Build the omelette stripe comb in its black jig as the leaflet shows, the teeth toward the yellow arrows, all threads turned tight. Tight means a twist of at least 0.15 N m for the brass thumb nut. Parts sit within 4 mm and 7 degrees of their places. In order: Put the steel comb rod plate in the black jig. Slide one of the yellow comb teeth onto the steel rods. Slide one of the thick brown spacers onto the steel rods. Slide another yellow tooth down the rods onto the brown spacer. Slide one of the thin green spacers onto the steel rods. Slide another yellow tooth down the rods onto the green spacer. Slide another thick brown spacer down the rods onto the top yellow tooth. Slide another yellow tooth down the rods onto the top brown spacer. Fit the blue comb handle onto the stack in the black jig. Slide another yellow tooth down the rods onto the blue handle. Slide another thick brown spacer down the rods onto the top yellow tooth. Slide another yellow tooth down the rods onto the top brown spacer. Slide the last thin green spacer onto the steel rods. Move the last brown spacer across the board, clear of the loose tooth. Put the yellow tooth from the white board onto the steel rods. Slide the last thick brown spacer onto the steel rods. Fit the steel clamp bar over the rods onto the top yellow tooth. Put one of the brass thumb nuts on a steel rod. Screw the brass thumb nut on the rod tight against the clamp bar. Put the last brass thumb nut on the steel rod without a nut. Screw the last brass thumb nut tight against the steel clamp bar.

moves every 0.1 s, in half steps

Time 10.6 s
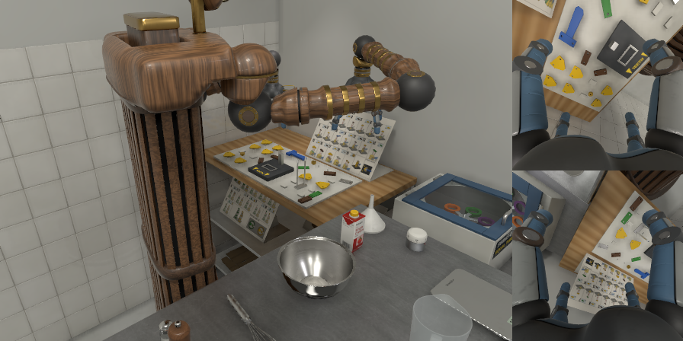C526 R597628616500600500455500589195t500390679i609500679m500609679r391500679e605571513 L516653708500600500545500411195t500610679i610500679m500390679r390500679e422624723

R498498496 L500498497t500499500i499500500m500501500r501500500
R499490494t500506500i494500500m500494500r506500500 L497494485493500499500t500494500i494500500m500506500r506500500
R497478490500502500500t500512500i489500500m500489500r511500500 L490486464482500496500t500488500i488500500m500512500r512500500
R495476478500508500500t500511500i489500500m500489500r511500500 L486482446472500493500t500489500i488500500m500512500r512500500
R491484460500514500500t500509500i489500500m500489500r511500500 L484480436467500494500t500491500i489500500m500511500r511500500e481508492
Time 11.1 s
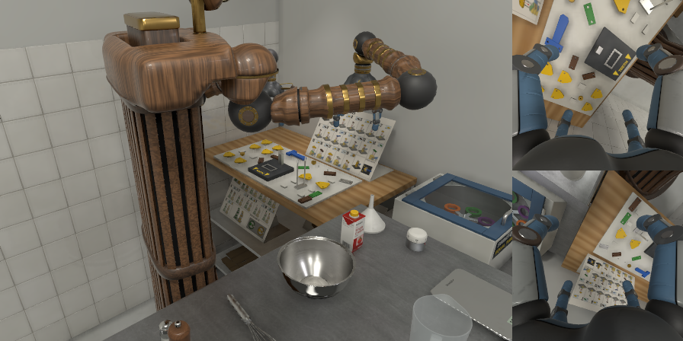C526 R596624613500600500459500591176t500402679i598500679m500598679r402500679e605569511 L515651699503599484545484412175t500598679i597500679m500403679r403500679e421628721

R489496440500520500500t500506500i489500500m500489500r511500500 L483478428461498495500t500494500i489500500m500511500r511500500e474500495
R485506425500526500500t500505500i489500500m500489500r511500500 L482476422457498494500t500495500i489500500m500511500r511500500
R483512418500530500500t500505500i489500500m500489500r511500500e493508425 L481474417452500493500t500495500i489500500m500511500r511500500
R483510415500532500500t500507500i489500500m500489500r511500500e489506420 L481474411448500492500t500493500i490500500m500510500r510500500
R481510414500532503500t500508500i489500500m500489500r511500500e485504419 L479474407446500491500t500492500i496500500m500504500r504500500e471552462
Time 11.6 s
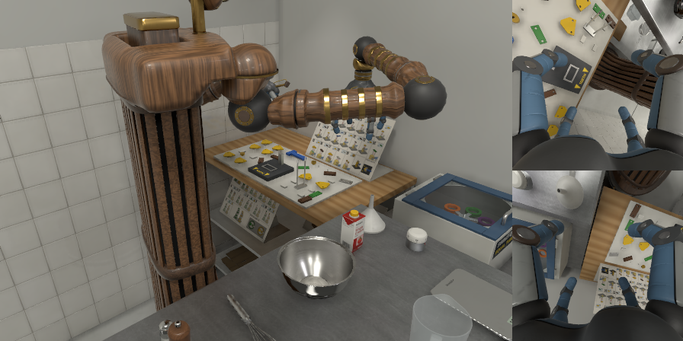C526 R592626592501600501485500599150t500412679i581500679m500581679r419500679e603570491 L510644675510583445543446427149t500588679i581500679m500419679r419500679e414637715

R481512414500532503500t500508500i489500500m500489500r511500500 L476474405445500492500t500491500i496500500m500504500r504500500e462546460
R482512412499532502500t500508500i489500500m500489500r511500500 L475474402443498491500t500501500i499500500m500501500r501500500
R484510414499532502500t500509500i489500500m500489500r511500500 L478474399443498491500t500495500i485500499m500515499r515500499e476582430
R483510415499530502500t500509500i488500500m500488500r512500500 L478474399443500491500t500500499i499500500m500501500r501500500e466568433
R483512415499530502500t500509500i488500500m500488500r512500500 L478474399443500491500t500496500i498500500m500502500r502500500e467572418
